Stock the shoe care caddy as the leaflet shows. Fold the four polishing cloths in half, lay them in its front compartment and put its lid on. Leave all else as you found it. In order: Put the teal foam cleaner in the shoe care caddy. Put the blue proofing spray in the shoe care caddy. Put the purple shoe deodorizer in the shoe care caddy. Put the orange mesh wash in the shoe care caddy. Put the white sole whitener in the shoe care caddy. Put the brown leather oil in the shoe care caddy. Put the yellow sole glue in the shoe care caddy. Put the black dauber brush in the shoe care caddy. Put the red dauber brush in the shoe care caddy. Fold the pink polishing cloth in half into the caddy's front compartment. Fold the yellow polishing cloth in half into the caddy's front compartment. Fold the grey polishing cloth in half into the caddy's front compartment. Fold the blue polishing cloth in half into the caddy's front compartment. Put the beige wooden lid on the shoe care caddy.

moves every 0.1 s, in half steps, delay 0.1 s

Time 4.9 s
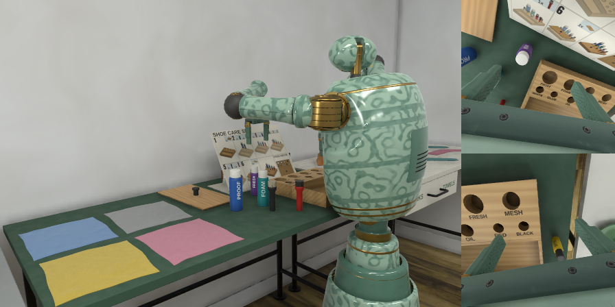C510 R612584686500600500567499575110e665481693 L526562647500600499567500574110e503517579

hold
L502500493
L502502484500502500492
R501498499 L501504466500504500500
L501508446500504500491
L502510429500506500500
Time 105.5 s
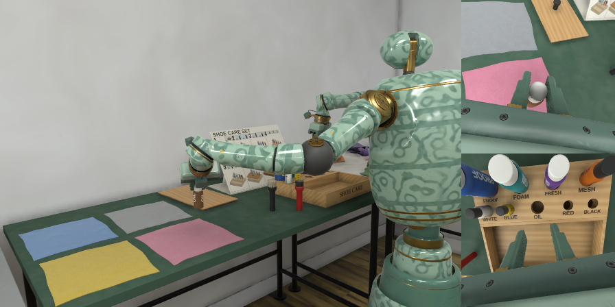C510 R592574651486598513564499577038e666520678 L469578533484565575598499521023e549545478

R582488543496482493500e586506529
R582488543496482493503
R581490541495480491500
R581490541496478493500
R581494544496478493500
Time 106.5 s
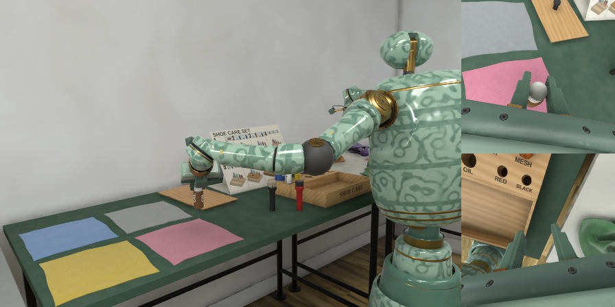C510 R632571673493600503530500595041e706523683 L469578533484565575598499521023e549545478

R578508547500472494500
R578508547500472494500
R578508547500472494500
R577508546499472496500
R570506541500474497500
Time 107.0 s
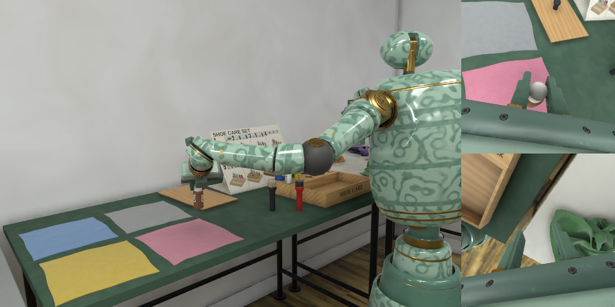C510 R652573685497600501504499600044e725525679 L469578533484565575598499521023e549546478

R560506537502478496500
R542504526502486496500
R527502516500490497500
hold
R504500502
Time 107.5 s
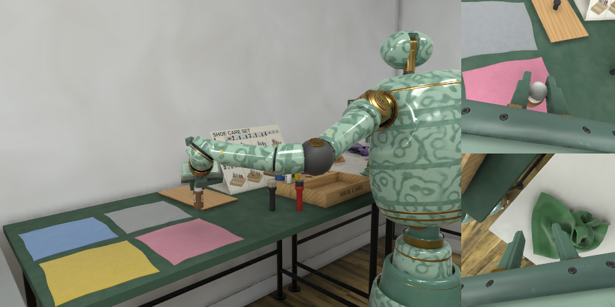C510 R665575694500600500487500599044e735526674 L469578533484565574598499522023e549545478

hold
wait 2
Le500518508
Le501532516
Le500536520
L503500500e500534520
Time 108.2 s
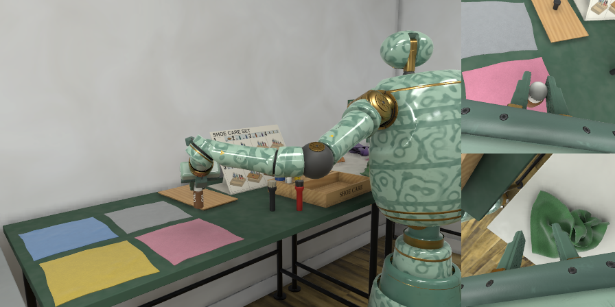C510 R666575694500600500486500599044e735525674 L469578533484565575598500522023e549549480

L506498506e501524513
L510496516
L518492533500498500500
L527490549500496500500
L535486563500496500500
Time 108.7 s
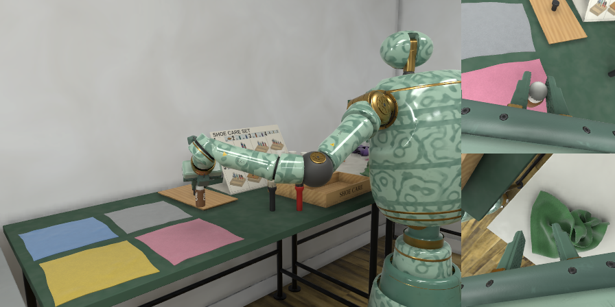C510 R666575694500600500487500599044e735525674 L471577536483565574598500522023e550555482

L539482573500496500500
L541482577503496500500
L542482579503496500500
L543482577501494501500
L543480577500494500500
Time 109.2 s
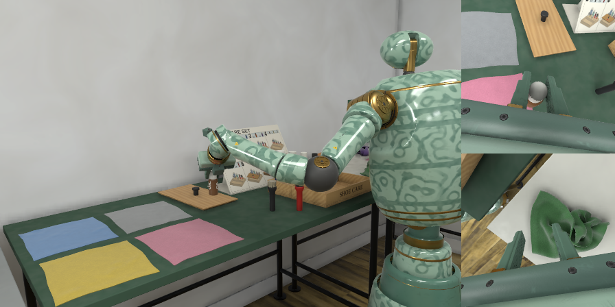C510 R666575694500600500487500599044e735525674 L481573555480565574596500526023e553557481

L543480577500496500500
L542480579501496501500
L542482579501496501500
L543482577503496500500
L549482575501494499500
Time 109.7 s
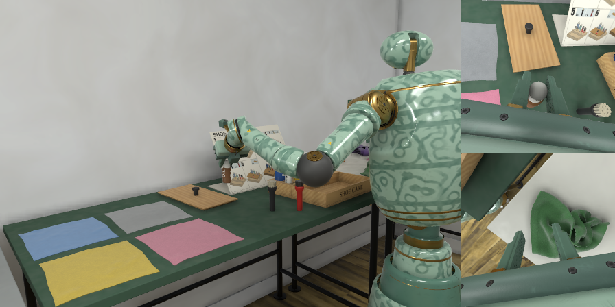C510 R666575694500600500487500599044e735525674 L492569576476565572595500531023e549553482

L552484572500494500500e469466516
L558486566500492500500e468464519
L565488562501492501500
L572492555501492501500
L574494548500492500500e469474535
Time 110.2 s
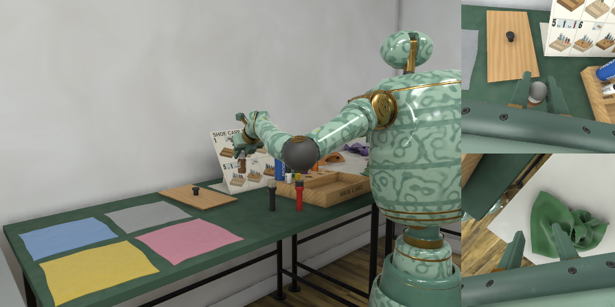C510 R666575694500600500487500599044e735525674 L507566595471564571593500538023e541544487

L575496544499490499500e476524550
L577498543501490499500
L578498544501490499500
L580498546500490500500
L580496546499490499500
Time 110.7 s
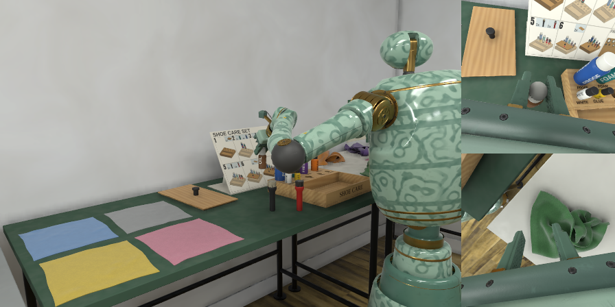C510 R666575694500600500486500599044e735525674 L527565607465564568589500546023e535550501

L581498544499490499500
L580500546500492500500
L578500547500494500500e514538616
L577502548500494500500e523532614
L574506551
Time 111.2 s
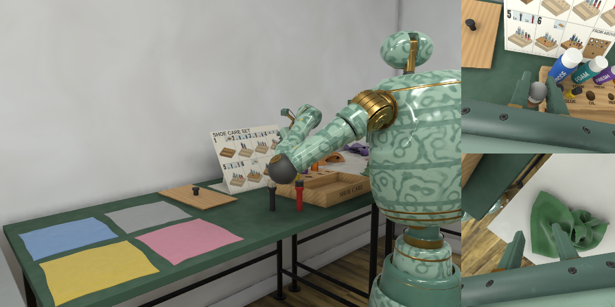C510 R666575694500600500487500599044e735526674 L548565619460565565585500552023e536565531

L571508554500498500500
L572510555
L571512557
L569514558500500500500
L565518559e549508569
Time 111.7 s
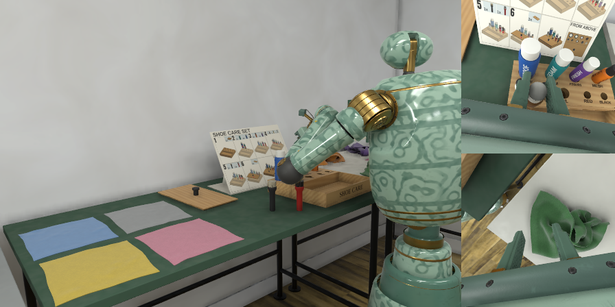C510 R666575694500600500487500599044e735526674 L567567634459565564584500554023e547572557

L559524562e541500558
L545538562e533500540
L528550561e519496526
L513558551e503492514
L502558540e493490504
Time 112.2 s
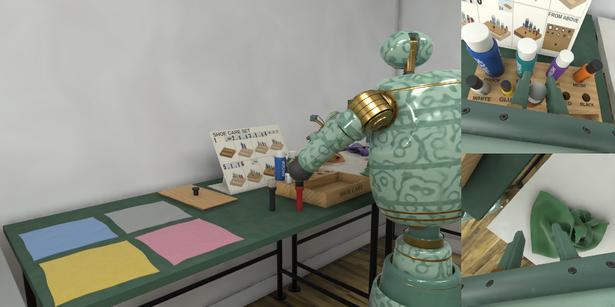C510 R666575694500600500487500599044e735525674 L580576651458565564584500555023e557573571

L494548522e492494497
L493532510e493498493
L496516501e494500494
L497506497500500500500e497500497
hold
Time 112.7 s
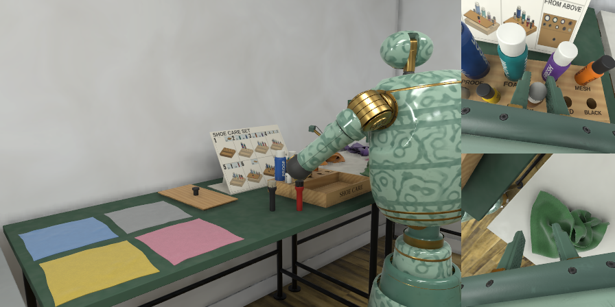C510 R666575694500600500486500599044e735525674 L580586657459565564584500554023e556572571

L499500499
hold
L500498500e484478510
Le467450518
L500496500e458432523
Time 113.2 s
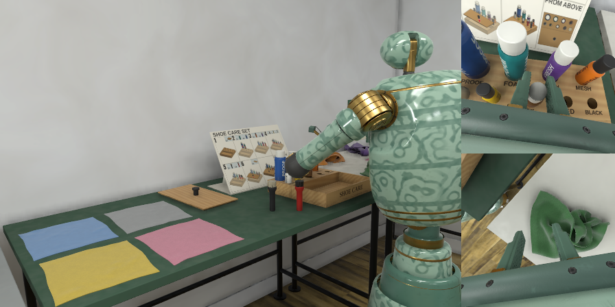C510 R666575694500600500487500599044e735526674 L580587657458564564584500554023e553568572

Le460424525
L500498500e467422526
L500498500500500500500e473420526
L500498500e480418528
Le485420525
